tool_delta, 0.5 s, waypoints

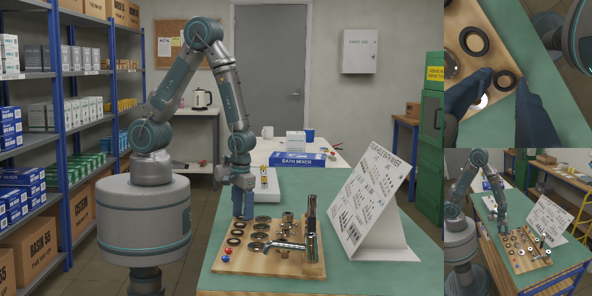R 55 499 1566, -4 100 6, -54 -8 84, 48. Base. Camera 528, 0 17 98, 100 0 0

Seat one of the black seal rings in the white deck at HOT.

R500496505500500500500 B500500500
